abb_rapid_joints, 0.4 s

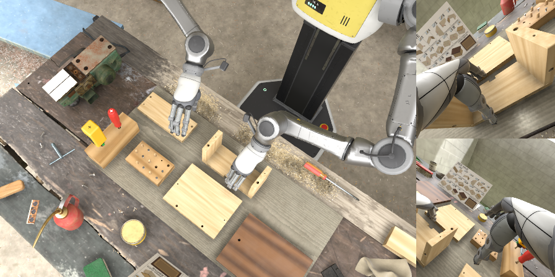R joints 54 66 -81 126 3 -51 94, 616 -164 1015, 29 18 -94, 91 23 33, 104, tips 9 -10 133, 24 109 136, 6 113 135, -11 113 131. L joints 55 35 -87 106 18 -75 97, 600 42 854, 0 0 -100, -100 2 0, 103, tips 9 9 133, 25 -111 135, 7 -111 135, -11 -111 131. Torso joints 811. Base. Camera 999 182 2055, -33 -23 -92, -61 79 2
T_ROB_R: MoveAbsJ [53.8,66.2,-81.4,125.5,2.5,-50.6,94.0], vmax, fine, tool0;
T_ROB_R: g_MoveTo 103.7;
T_ROB_R: Set_thumb [8.7,-10.2,133.0];
T_ROB_R: Set_index [24.3,109.0,135.9];
T_ROB_R: Set_middle [6.5,112.6,135.2];
T_ROB_R: Set_ring [-11.5,113.5,131.3];
T_ROB_L: MoveAbsJ [55.0,34.8,-87.4,106.0,18.0,-74.7,96.7], vmax, fine, tool0;
T_ROB_L: g_MoveTo 103.2;
T_ROB_L: Set_thumb [9.0,8.5,133.5];
T_ROB_L: Set_index [25.2,-110.8,135.4];
T_ROB_L: Set_middle [6.5,-110.9,135.4];
T_ROB_L: Set_ring [-11.4,-111.2,131.1];
Set_torso [810.7];
Set_base [0.0,0.0,0.0];

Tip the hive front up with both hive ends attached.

T_ROB_R: Set_thumb [8.8,-9.6,133.3];
T_ROB_R: Set_index [24.6,112.5,134.6];
T_ROB_R: Set_middle [6.6,112.8,135.2];
T_ROB_R: Set_ring [-11.4,113.1,131.0];
T_ROB_L: MoveAbsJ [53.2,33.5,-88.0,102.9,15.9,-72.7,96.8], vmax, fine, tool0;
T_ROB_L: g_MoveTo 103.7;
T_ROB_L: Set_thumb [8.9,9.2,133.3];
T_ROB_L: Set_index [25.2,-111.0,135.7];
T_ROB_L: Set_middle [6.6,-110.8,135.4];
T_ROB_L: Set_ring [-11.4,-111.1,131.1];
